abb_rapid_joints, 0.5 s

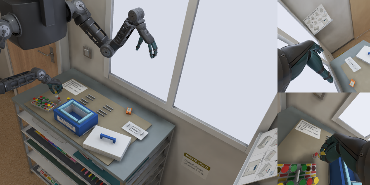R joints 8 39 -95 123 -7 -48 21, 66 22 123, 0 0 -100, 21 98 0, 11, tips 15 34 124, 24 60 125, 6 61 125, -10 42 56. L joints 37 18 7 114 19 -115 1, 546 342 525, 0 0 -100, -100 0 0, 96, tips 15 12 123, 21 -106 124, 4 -106 125, -13 -107 122. Torso joints 681. Base. Camera 1332 -798 1270, -45 66 -60, 77 63 11
T_ROB_R: MoveAbsJ [8.4,39.1,-95.1,123.5,-7.3,-48.4,20.8], vmax, fine, tool0;
T_ROB_R: g_MoveTo 11.0;
T_ROB_R: Set_thumb [14.6,34.2,124.1];
T_ROB_R: Set_index [24.2,59.8,125.3];
T_ROB_R: Set_middle [5.7,60.6,125.4];
T_ROB_R: Set_ring [-9.9,42.2,55.7];
T_ROB_L: MoveAbsJ [36.7,17.6,7.5,113.7,19.4,-114.5,0.6], vmax, fine, tool0;
T_ROB_L: g_MoveTo 96.0;
T_ROB_L: Set_thumb [15.0,12.0,123.1];
T_ROB_L: Set_index [21.1,-105.7,124.2];
T_ROB_L: Set_middle [4.0,-106.2,125.3];
T_ROB_L: Set_ring [-12.6,-106.9,121.5];
Set_torso [681.0];
Set_base [0.0,0.0,0.0];

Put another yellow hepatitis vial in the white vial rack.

T_ROB_R: MoveAbsJ [11.5,46.0,-99.2,125.2,-5.4,-42.4,17.5], vmax, fine, tool0;
T_ROB_R: g_MoveTo 0.0;
T_ROB_R: Set_thumb [15.4,46.0,120.3];
T_ROB_R: Set_index [22.9,53.4,123.3];
T_ROB_R: Set_middle [5.5,53.9,122.4];
T_ROB_R: Set_ring [-9.9,42.0,55.8];
Set_base [0.1,-0.1,0.0];
